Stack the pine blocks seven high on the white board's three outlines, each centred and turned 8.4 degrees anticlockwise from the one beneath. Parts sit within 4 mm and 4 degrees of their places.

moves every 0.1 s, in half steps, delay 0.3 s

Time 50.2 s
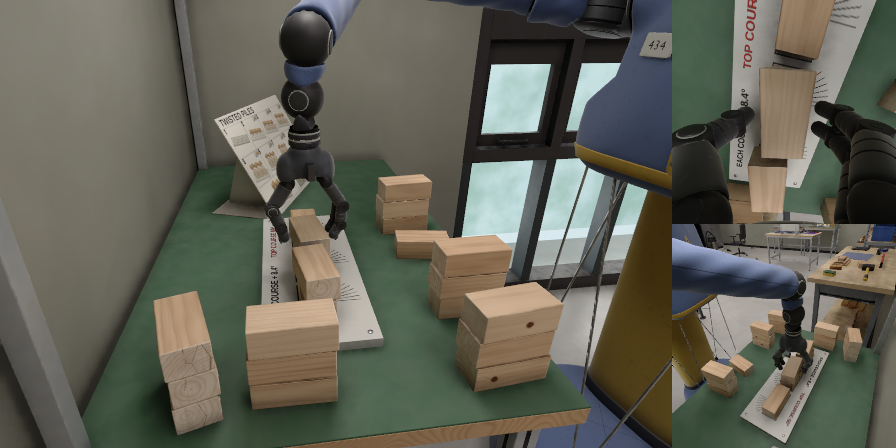C525 R485595446500600500596500528081t500448677i515551678m485551678e516467540

R504464499
R511446504499496502500
R521438506500490500500
R538444512502480501500
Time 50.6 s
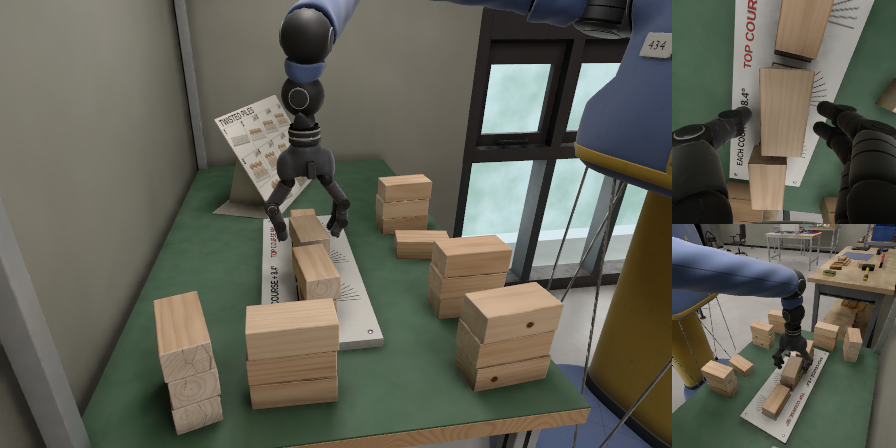C525 R485593446500600500596500528085t500445677i515553678m485553678e516466541

R552456514502470501500e514468523
R564472518500464500500e515478528
R565486520501464498500e512490529
R568498523501464498500e511496526
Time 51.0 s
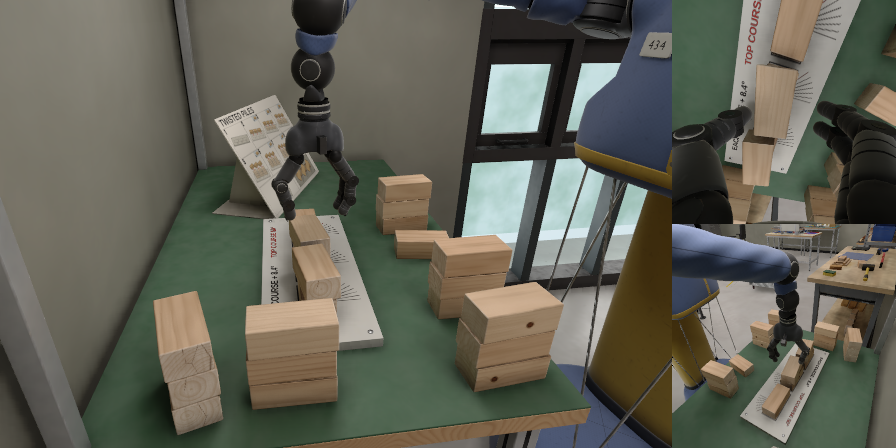C525 R491582448499600500592501538085t500445677i515553678m485553678e519460545

R567500521501464498500
R567500519501464498500
R567502519501464498500
R567504519501464498500
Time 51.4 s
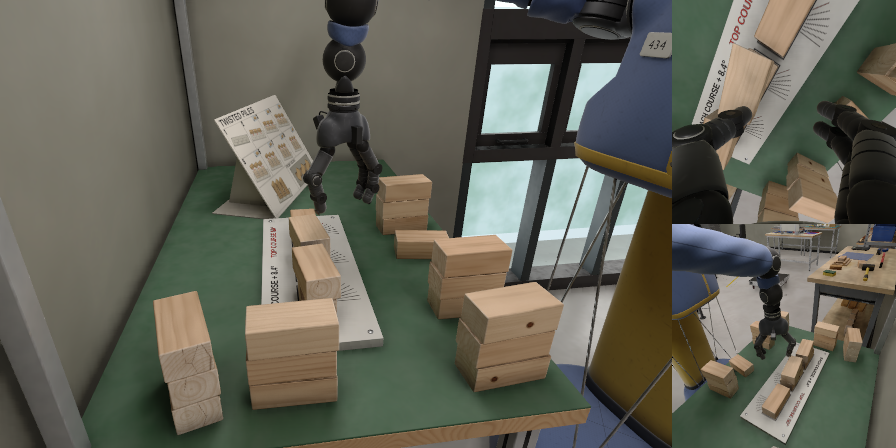C525 R505580453499600500579501561085t500445677i515553678m485553678e522456551

R565504520501464498500
R565504520500464500500e509500524
R567504521500464500500e509498524
R567504519501464498500e507502519
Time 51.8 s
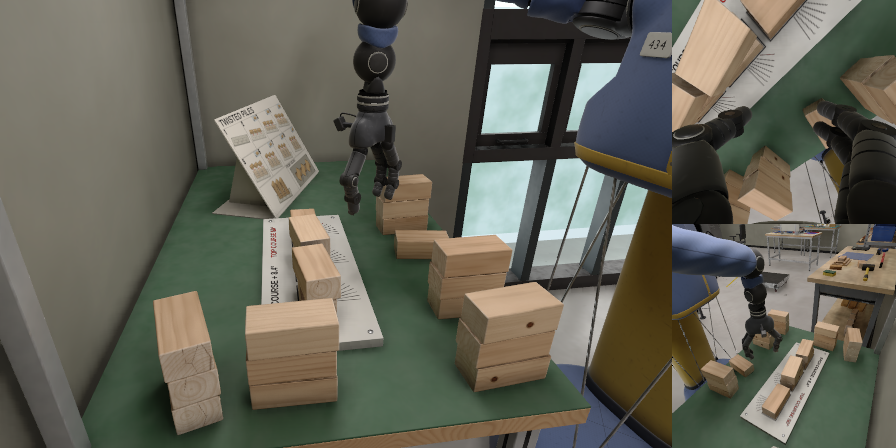C525 R517581456499600500562500578085t500445677i515553678m485553678e523456556

R567506519501464498500e506504521
R567512521501464498500
R565518520501464498500
R559528518501468498500
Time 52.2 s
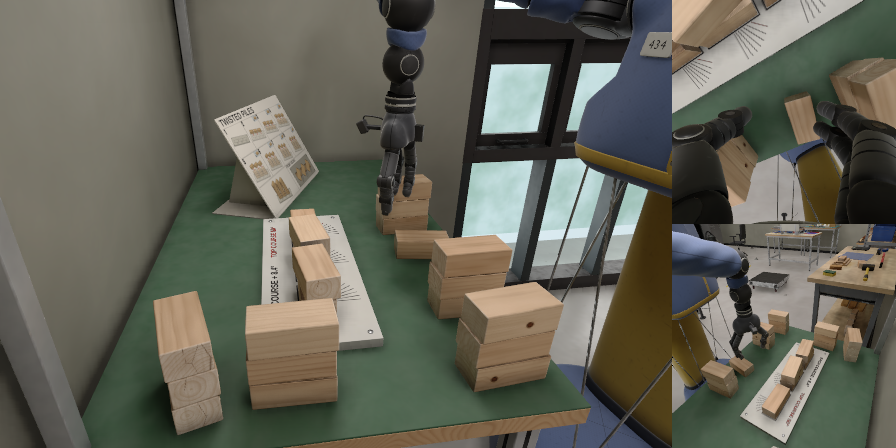C525 R532582461499600500536501593085t500445677i515553678m485553678e525455559

R552540514500472500500
R537546509500480500500
R524544505500490500500e492532498
R512534502501496498500
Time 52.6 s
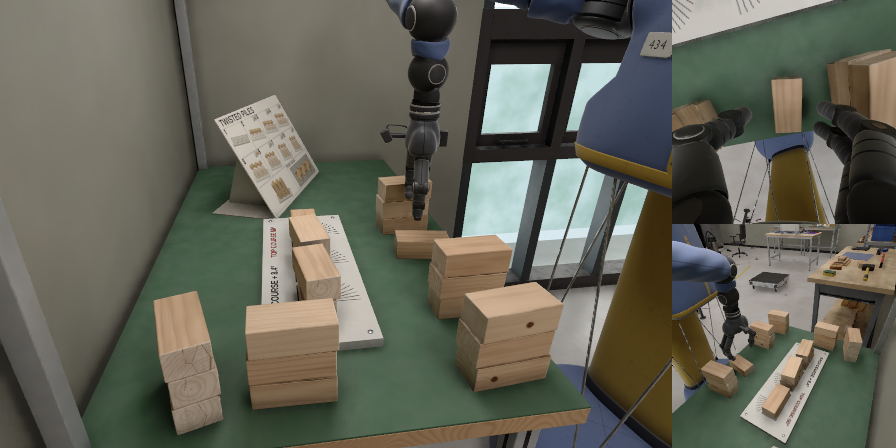C525 R545588465500600500512500599085t500445677i515553678m485553678e525458561

R506522500500498500500
R504512501
hold
hold
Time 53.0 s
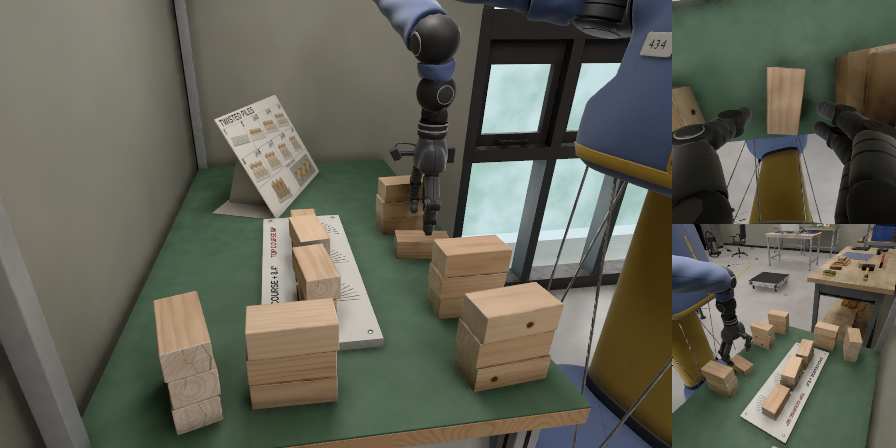C525 R549597467500600500504500600085t500445677i515553678m485553678e523464559

R503496499
R503498499t500502500i500498500m500497500
R501508496t500505500i500495500m500495500
R501520496m500495500
R501532496501500498500t500505500i500495500m500495500
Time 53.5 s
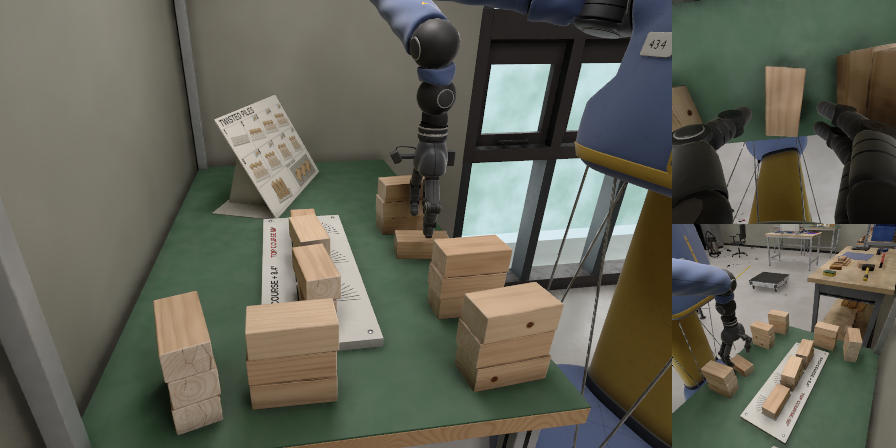C525 R549598467500600500504500600085t500445677i515553678m485553678e523466559

R503538499t500505500i500495500m500495500
R501536498t500505500i500495500m500495500
R503530499t500505500i500495500m500495500e497522501
R503522499t500505500i500495500m500495500e498512499
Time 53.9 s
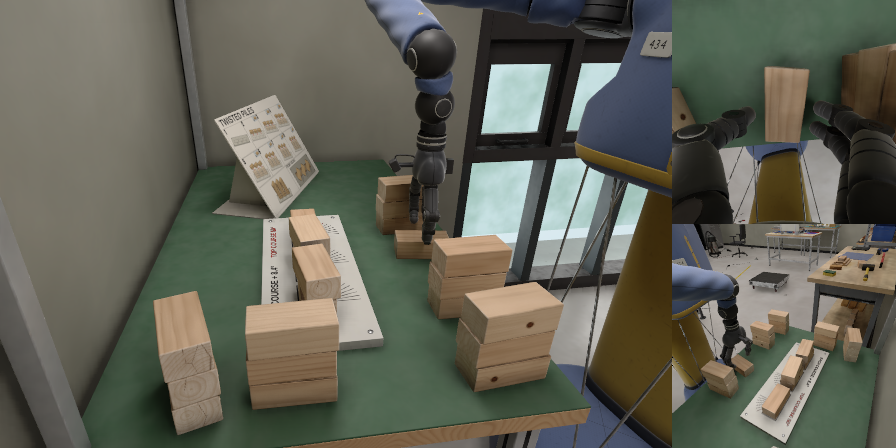C525 R549603466501600500504500600074t500451677i515547678m485547678e522469558

R503516499t500505500i500495500m500495500e499514502
R503508499t500505500i500495500m500495500
R503504499t500505500i500494500m500499500
Rt500501500i500499500m500499500
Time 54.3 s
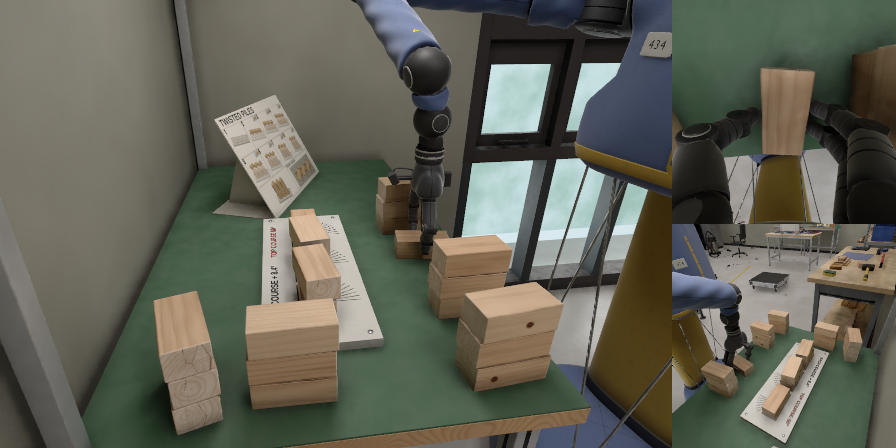C525 R549610466501600500504500600062t500457677i515542678m485541678e520474557

Rt500506499i500495499m500495499
Rt500512497i500491498m500490498
Rt500515497i500489498m500488498
Rt500514497i500489498m500489498
Rt500515497i500488498m500488498
R503490499
R503472499499500502500
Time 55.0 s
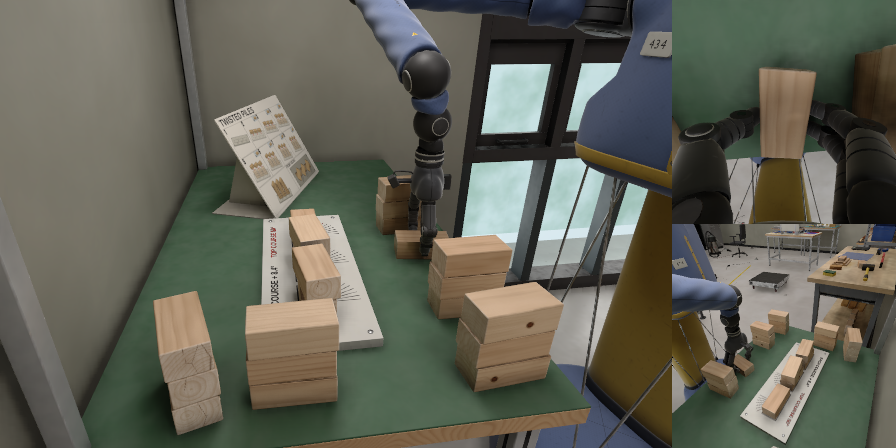C525 R549611466500600500504500600055t500461677i515539678m485538678e520475557

R498450499
R494430500499504502500
R487414502500508500500e523442528
R478408504502512501500e525436529
R465410506502520501500e529444536
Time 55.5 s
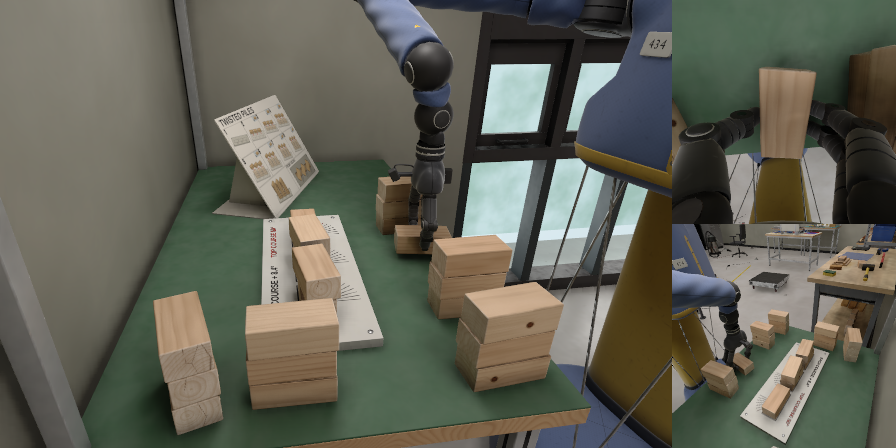C525 R548606466500600500504500600055t500461677i515538678m485538678e521472558

R450424507501528498500e531458543
R438438512501532498500
R433456515502536501500
R429470512502538501500
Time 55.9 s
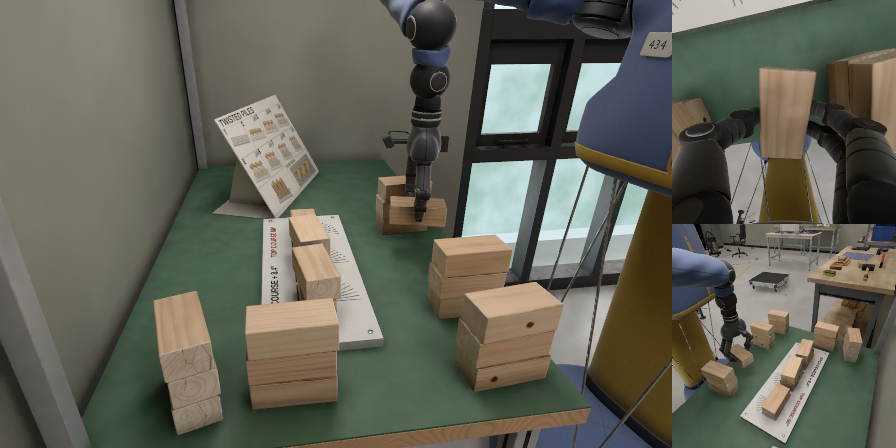C525 R544588467499600500513500599055t500461677i515538678m485538678e526459564

R429480512502538501500
R429486514502538501500e509502519
R431490514499536502500e509502513
R431494512499536502500
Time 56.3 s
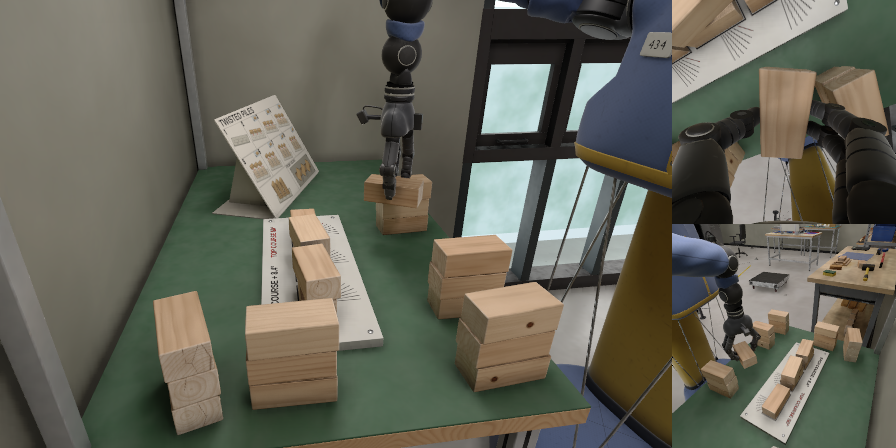C525 R529578470500600500538500592055t500461677i515538678m485538678e531455571

R431496512501538503500
R431496512501538503500
R431494512501536503500
R431492514501536503500e498504499
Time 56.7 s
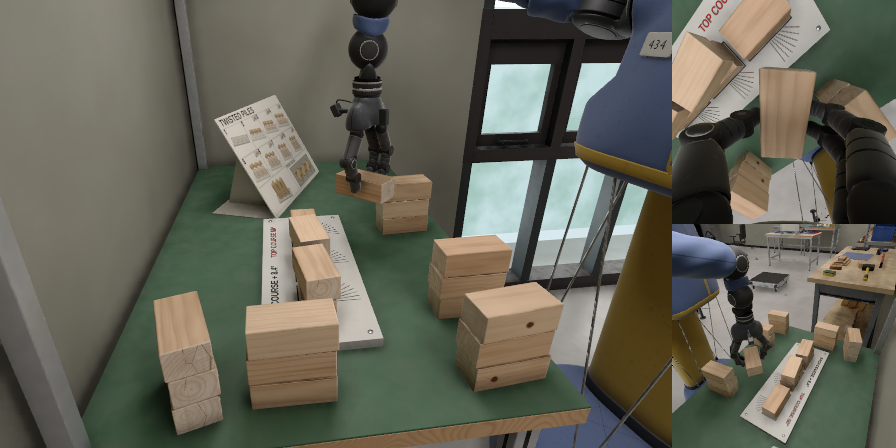C525 R516577473500600500559500581055t500461677i515538678m485538678e532455573

R431492514501538503500e497504497
R433494513499536502500e495508494
R440500513500534500500e494512494
R448504511502528501500e492510491
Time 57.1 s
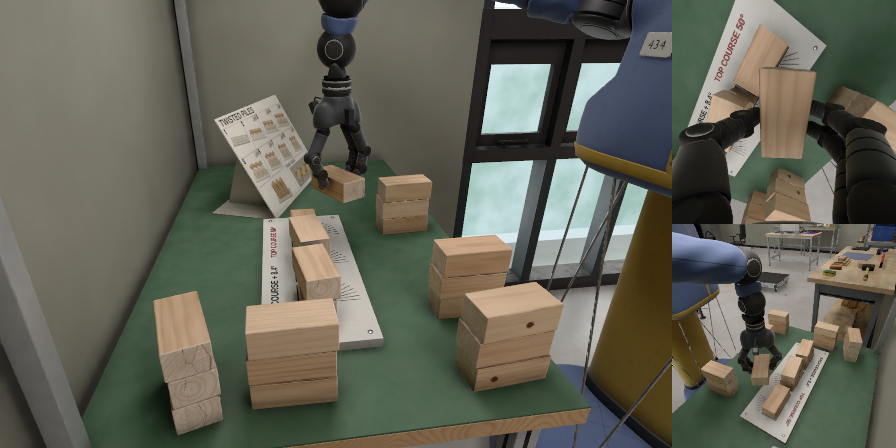C525 R498576477500600500581500558055t500461677i515538678m485538678e532456573

R462510507501522503500e492512491
R474514502501514503500
R485514502499508502500
R494510500499504502500
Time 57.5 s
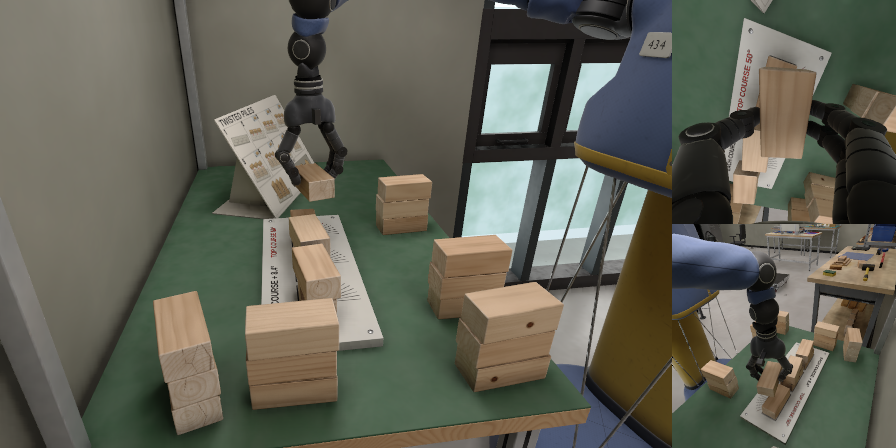C525 R485577480501600500593499536055t500461677i515538678m485538678e530458571

R499504502
hold
hold
hold
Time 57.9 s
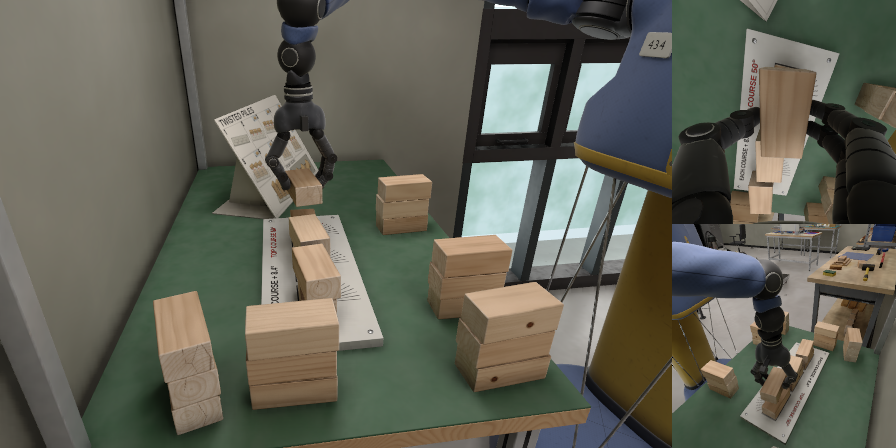C525 R480580481500600500596500529055t500461677i515538678m485538678e529460570

R503506497500502500500
R504520495
R504538495
R503548497
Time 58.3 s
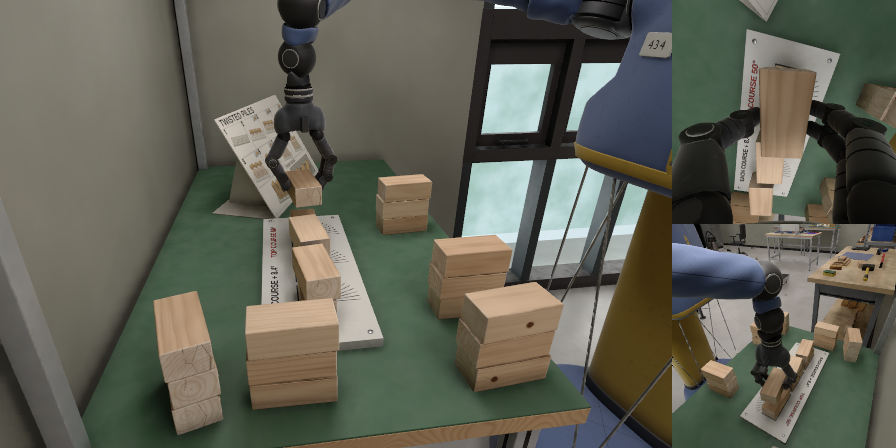C525 R480581481500600500596500529055t500461677i515538678m485538678e529460570

R504548499
R504536501e494518494
R503522499
R503508499
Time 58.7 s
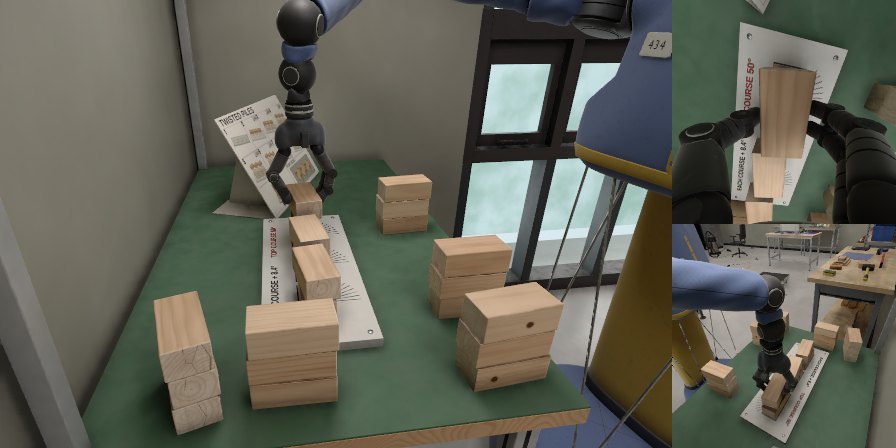C525 R481590480501600500596499528055t500461677i515538678m485538678e528464569

R503500499
hold
hold
Rt500507499i500494499m500494499
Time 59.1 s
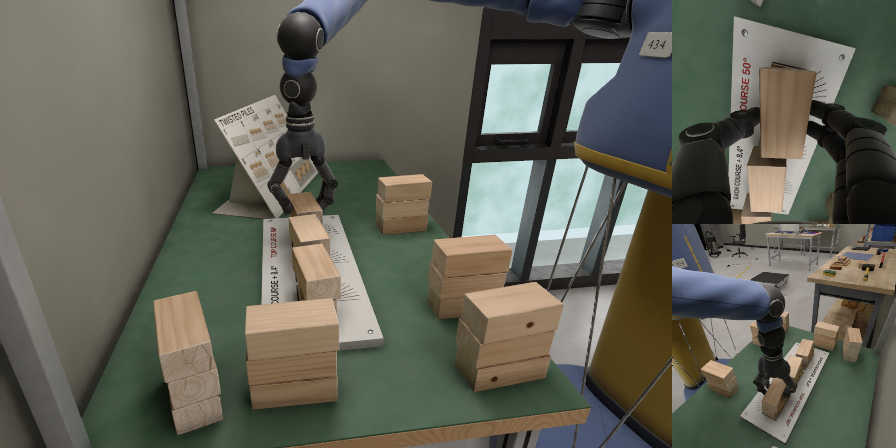C525 R481595480500600500596500528055t500461677i515538678m485538678e527466568

Rt500499500i500499500m500499500
Rt500499500i500502500m500501500
Rt500498500i500503500m500503500
Rt500497500i500504500m500504500
Rt500492500i500507500m500508500
Rt500487500i500512500m500512500
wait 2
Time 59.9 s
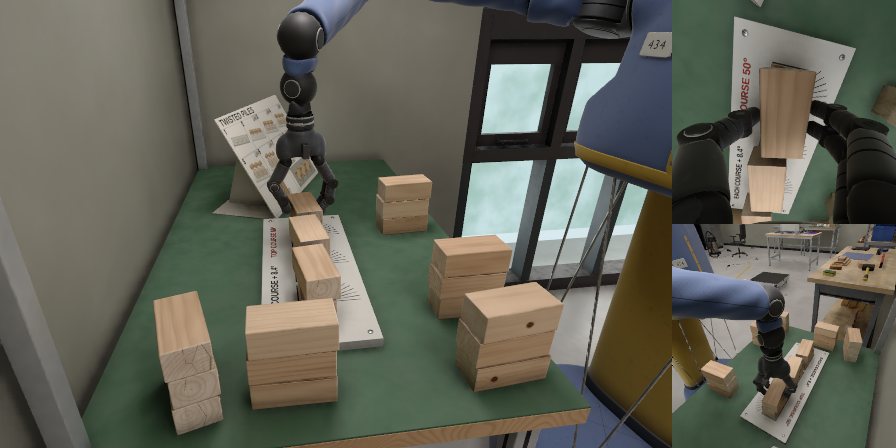C525 R481595480500600500596500528061t500458677i515542678m485541678e527467568

R503484499
R504464499
R510446501499496502500
R520436504502488501500
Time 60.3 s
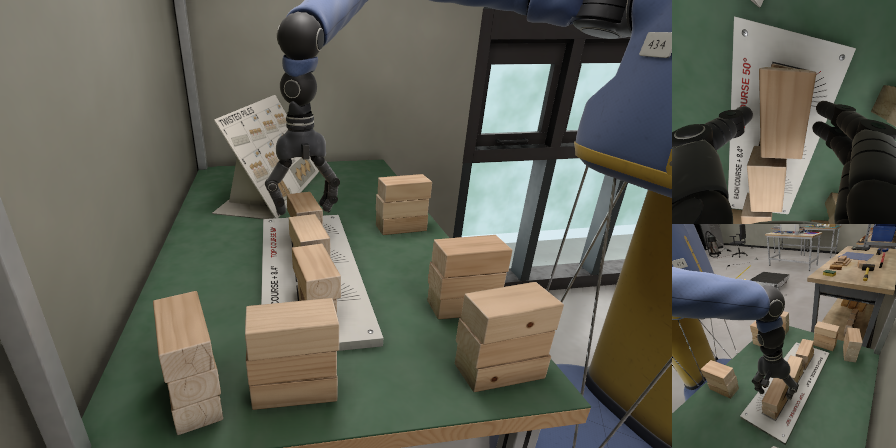C525 R481595480500600500596500528084t500446677i515553678m485552678e527467568

R533440508502478501500
R546454512500468500500e521474525
R554466517501464498500
R555476517501462498500
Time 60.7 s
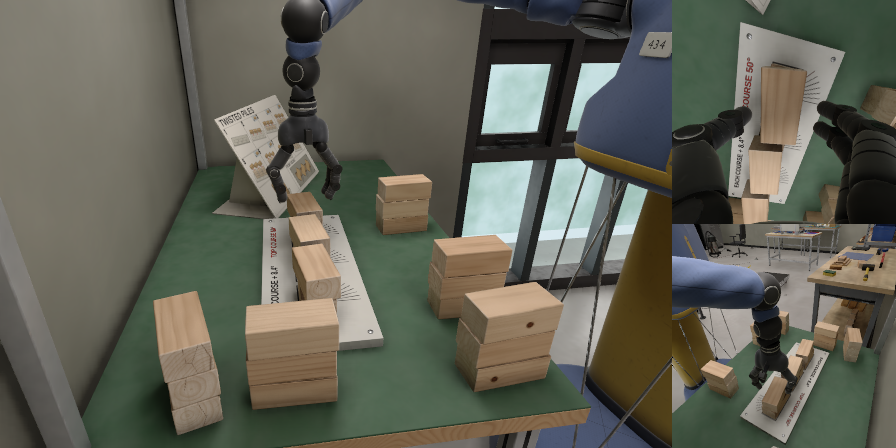C525 R482585481499600500595501532085t500445677i515553678m485553678e529462571

R556482515501462498500
R556484515501462498500
R556484515501462498500
R557484518500462500500
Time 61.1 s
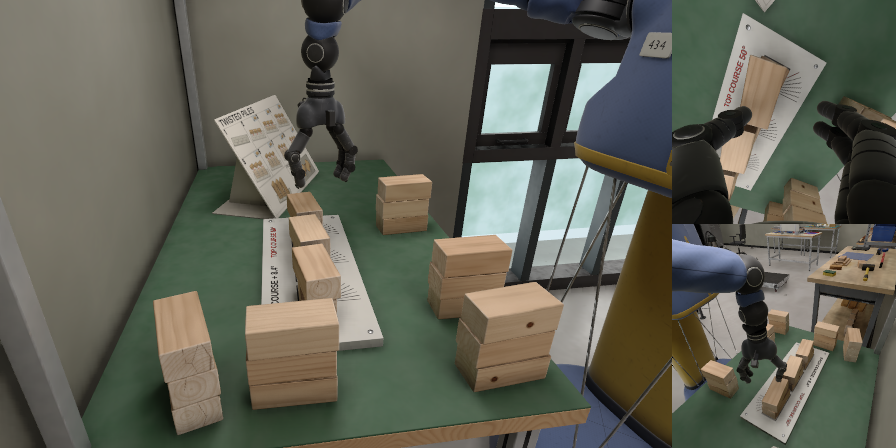C525 R493578484499600500584501555085t500445677i515553678m485553678e534457577

R558484516500462500500e523496532
R556484515501464498500e522494530
R554486515501464498500e522498530
R556486515501462498500e523504532
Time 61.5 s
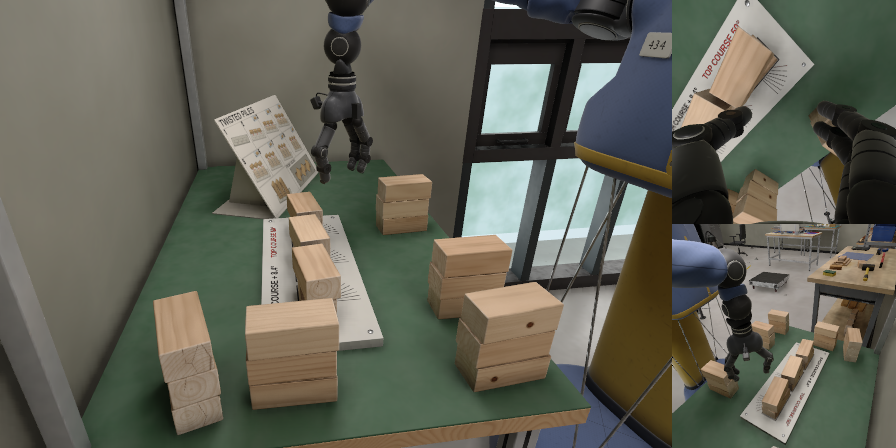C525 R504575488499600500565501576085t500445677i515553678m485553678e539457584

R558488516501462498500e523504532
R558488516501462498500e524502530
R555488517501464498500e524504530
R556488515501462498500e523506528
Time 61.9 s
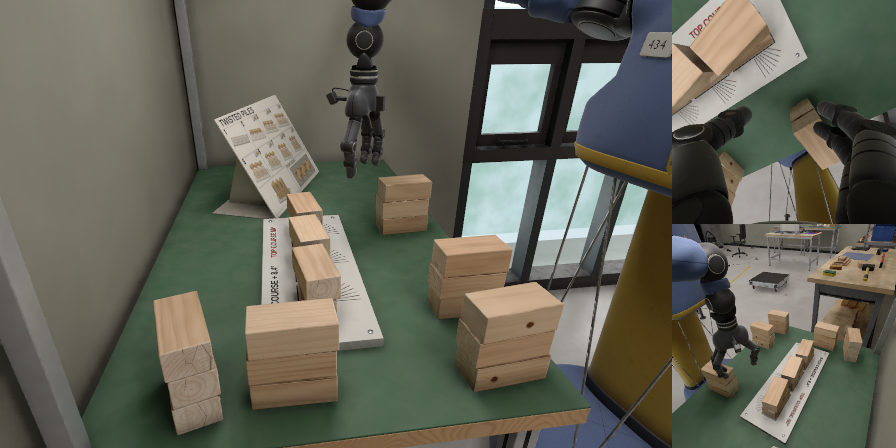C525 R516573491499600500542501591085t500445677i515553678m485553678e544456590

R556488515501462498500e523506528
R556490515500464500500e525508529
R554492515500464500500
R550498513501466498500
